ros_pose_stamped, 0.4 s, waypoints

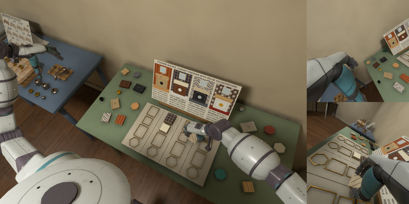R 566 -85 79, 0 0 -100, 18 98 0, 44, tips 21 25 153, 34 89 154, 9 89 154. L 439 673 484, 0 1 -100, -100 0 0, 119, tips 21 14 152, 34 -129 154, 9 -130 154. Base. Camera 160 -197 1143, 41 35 -84, 49 -86 -13
right_pose: {position: {x: 0.5665, y: -0.0846, z: 0.0791}, orientation: {x: -0.089, y: -0.996, z: 0.001, w: 0.000}}
right_gripper: {position: 0.0438}
right_thumb: {thumb_x: 0.0213, thumb_y: 0.0250, thumb_z: 0.1530}
right_index: {index_x: 0.0340, index_y: 0.0891, index_z: 0.1542}
right_middle: {middle_x: 0.0091, middle_y: 0.0894, middle_z: 0.1544}
left_pose: {position: {x: 0.4388, y: 0.6730, z: 0.4840}, orientation: {x: -0.707, y: 0.707, z: 0.002, w: 0.002}}
left_gripper: {position: 0.1190}
left_thumb: {thumb_x: 0.0214, thumb_y: 0.0137, thumb_z: 0.1519}
left_index: {index_x: 0.0339, index_y: -0.1294, index_z: 0.1537}
left_middle: {middle_x: 0.0089, middle_y: -0.1301, middle_z: 0.1545}
base: {forward: 0.0000, left: 0.0000, turn_left: 0.000}

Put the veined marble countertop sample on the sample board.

right_pose: {position: {x: 0.5582, y: -0.0274, z: 0.0713}, orientation: {x: -0.006, y: -1.000, z: -0.001, w: 0.001}}
right_gripper: {position: 0.0291}
right_thumb: {thumb_x: 0.0243, thumb_y: 0.0560, thumb_z: 0.1450}
right_index: {index_x: 0.0320, index_y: 0.0741, index_z: 0.1512}
right_middle: {middle_x: 0.0084, middle_y: 0.0739, middle_z: 0.1493}
left_pose: {position: {x: 0.4386, y: 0.6730, z: 0.4838}, orientation: {x: -0.707, y: 0.707, z: 0.001, w: 0.002}}
left_thumb: {thumb_x: 0.0214, thumb_y: 0.0136, thumb_z: 0.1519}
left_index: {index_x: 0.0331, index_y: -0.1295, index_z: 0.1536}
left_middle: {middle_x: 0.0090, middle_y: -0.1301, middle_z: 0.1545}
base: {forward: -0.0002, left: -0.0001, turn_left: 0.000}
